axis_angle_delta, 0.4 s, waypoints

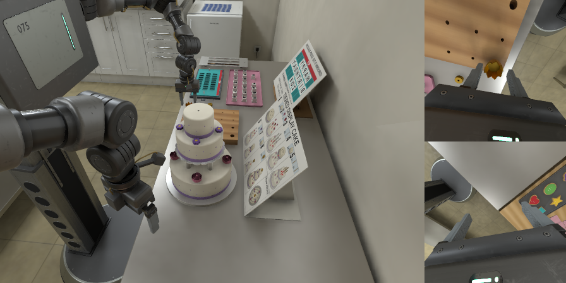R 431 -287 1042, 0 0 -100, 90 -43 0, 110. L 365 456 876, 0 0 -100, -99 -12 0, 53. Base. Camera 671 -595 1579, -13 74 -66, 98 17 0

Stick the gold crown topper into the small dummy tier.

right position: 0.0 0.0 0.0; rotation: 0.38 -0.49 -0.78 0.4
left position: 0.0 0.0 -2.2; rotation: -0.65 -0.30 -0.70 0.7
base: 0.0 0.0 0.0
